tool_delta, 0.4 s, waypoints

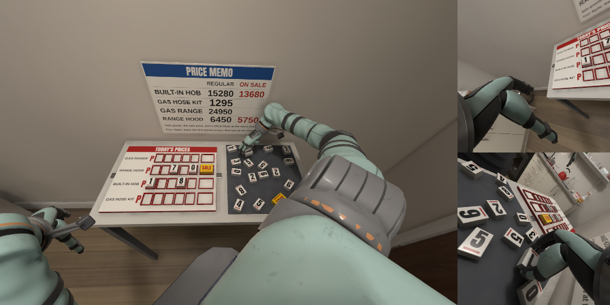R 119 593 519, 0 100 0, -91 -1 -42, 35, tips 12 17 104, 18 63 105, 3 64 105. L -328 414 113, 0 100 0, 73 0 -69, 81, tips 13 10 103, 18 -89 104, 3 -90 105. Base. Head -47 47. Camera 631, 4 76 65, 100 -5 0

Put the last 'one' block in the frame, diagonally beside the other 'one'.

R508552469500500483485t501507499i500494499m501497500 L500500500500500500500 B500500500
